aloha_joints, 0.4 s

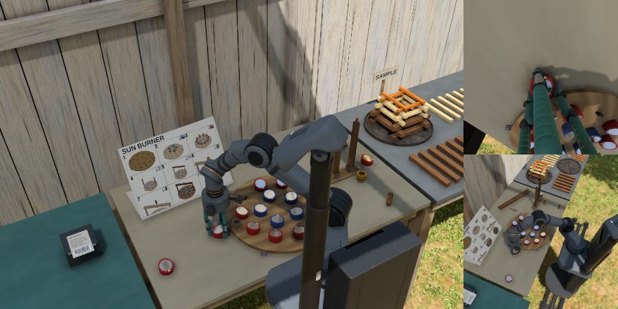R joints 36 -72 51 87 -13 50 -83, 533 152 17, -1 0 -100, 97 25 -1, 53. Torso joints 748. Base. Camera -670 672 1409, 71 -35 -62, -47 -88 -4
[0.637, -1.250, 0.884, 1.515, -0.226, 0.879, -1.442, 0.41, 0.748, 0.000, 0.000, 0.000]

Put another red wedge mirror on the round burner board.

[0.625, -1.237, 0.826, 1.522, -0.244, 0.938, -1.460, 0.36, 0.748, 0.000, 0.000, 0.000]
